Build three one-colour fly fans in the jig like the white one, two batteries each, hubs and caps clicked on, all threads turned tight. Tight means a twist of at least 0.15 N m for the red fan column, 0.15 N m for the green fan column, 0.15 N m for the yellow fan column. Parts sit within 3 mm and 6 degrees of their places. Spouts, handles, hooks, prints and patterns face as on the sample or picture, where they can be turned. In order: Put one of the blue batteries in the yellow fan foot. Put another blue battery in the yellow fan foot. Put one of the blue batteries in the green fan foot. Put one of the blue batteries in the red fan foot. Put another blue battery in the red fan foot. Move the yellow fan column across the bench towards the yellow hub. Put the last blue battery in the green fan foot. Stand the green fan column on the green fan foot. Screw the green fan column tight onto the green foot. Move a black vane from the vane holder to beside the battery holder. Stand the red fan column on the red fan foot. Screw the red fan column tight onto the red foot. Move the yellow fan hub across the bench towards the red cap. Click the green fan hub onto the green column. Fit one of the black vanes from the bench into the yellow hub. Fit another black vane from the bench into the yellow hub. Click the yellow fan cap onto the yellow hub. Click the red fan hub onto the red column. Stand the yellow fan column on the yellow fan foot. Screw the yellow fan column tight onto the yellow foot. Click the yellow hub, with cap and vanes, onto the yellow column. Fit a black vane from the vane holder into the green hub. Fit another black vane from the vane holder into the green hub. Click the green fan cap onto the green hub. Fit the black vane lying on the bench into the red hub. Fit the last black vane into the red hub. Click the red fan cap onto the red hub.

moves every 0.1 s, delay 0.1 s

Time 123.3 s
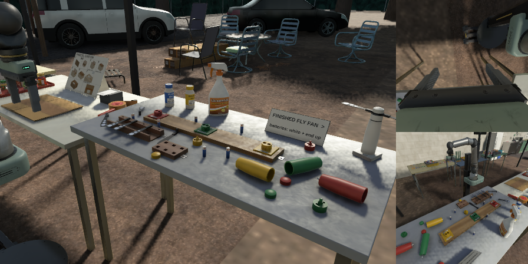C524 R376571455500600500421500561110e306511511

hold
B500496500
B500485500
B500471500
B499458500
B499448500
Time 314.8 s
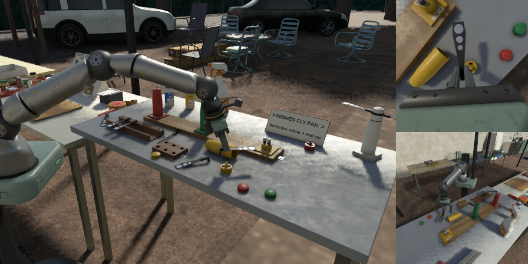C524 R525624486532595503511499401010e419555504

R512504493501503498500
R504501497501501500504
R501499500500500500500
hold
hold
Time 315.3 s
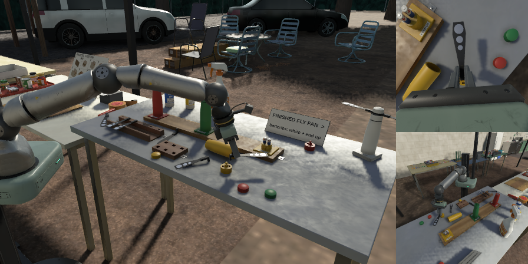C524 R532626482534594502505500400010e423562498

hold
R499505501498500497500
R498510501496500493500
R498511501495500492500e491491522
R498510500496500494500e493495518
R499507500496500495500
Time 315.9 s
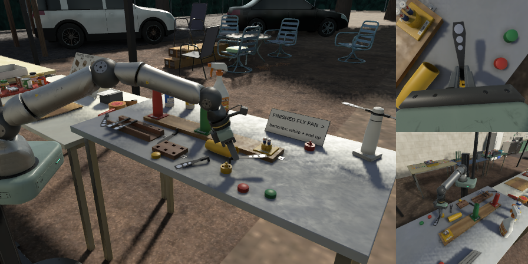C524 R531629482542591498505495400010e420559504

R499503500
R498502501
R499503501502500502500
R500505501504500506500
R502508499505500508500
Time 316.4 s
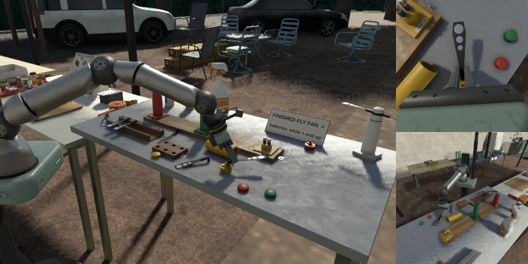C524 R530632482545589495504493400010e419558508

R502509498505500507500
R502507498503500505500
R501505500
hold
hold
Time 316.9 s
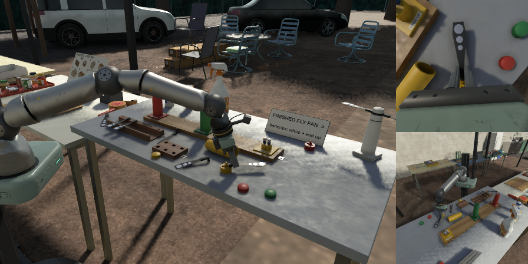C524 R531636482535594501505499400010e424565501

hold
R500500500500499500521
hold
hold
hold
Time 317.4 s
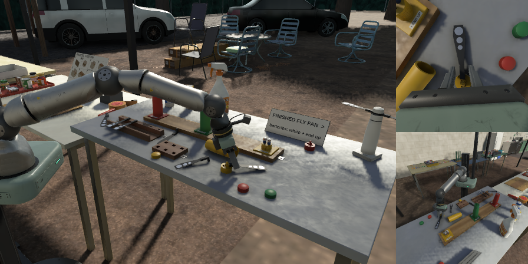C524 R531635482535594501506499400031e424565501

R500497500
R500487500
R497477501
R485479507500495501500
R472488515500491502500
